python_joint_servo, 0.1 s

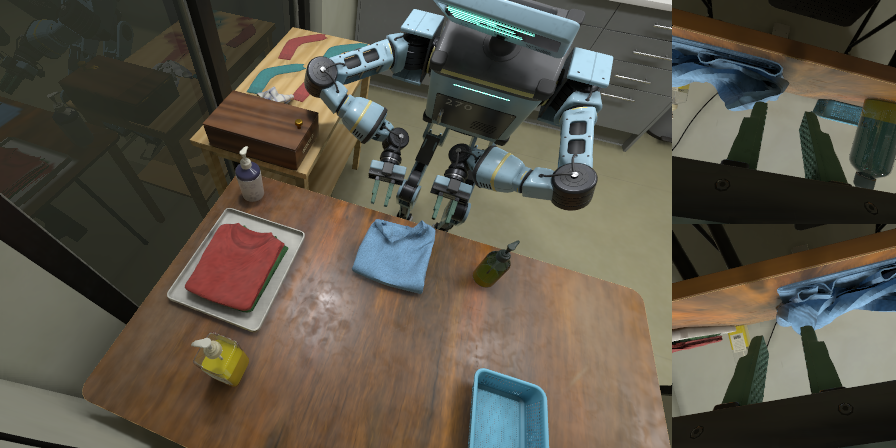R joints 120 45 -122 132 -6 -75 -70, 534 -159 55, 91 15 -39, -16 99 1, 30. L joints 114 13 -114 121 9 -106 -62, 506 33 53, 92 5 -38, -6 100 -3, 30. Torso joints 312. Base. Camera 1197 -29 871, -53 -22 -82, -43 90 4
right.servo_j([2.102, 0.789, -2.121, 2.306, -0.104, -1.314, -1.229])
right.gripper.move(0.030)
left.servo_j([1.995, 0.227, -1.987, 2.117, 0.154, -1.858, -1.076])
left.gripper.move(0.030)
torso.move(0.312)
base.move(0.000, 0.000, 0.000)

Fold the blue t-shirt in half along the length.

right.servo_j([2.135, 0.806, -2.108, 2.352, -0.004, -1.311, -1.260])
left.servo_j([1.997, 0.245, -1.941, 2.163, 0.220, -1.853, -1.091])
